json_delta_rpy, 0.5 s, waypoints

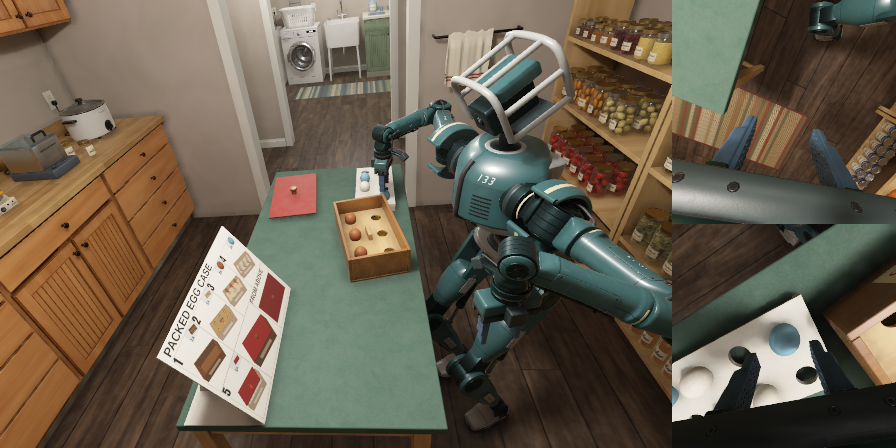R 213 -415 100, 0 -1 -100, 58 81 0, 56. L 290 381 179, 0 0 -100, -99 15 0, 60. Base. Camera 685 765 839, -17 -79 -58, -95 29 -10

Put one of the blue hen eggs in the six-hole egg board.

{"right": {"position": {"x": 0.3, "y": -2.5, "z": -47.1}, "rotation": {"roll": -0.5, "pitch": -0.3, "yaw": 0.5}}, "left": {"position": {"x": 0.2, "y": 0.1, "z": -0.1}}, "base": {"forward": -0.1, "left": -0.2, "turn_left": 0.0}}
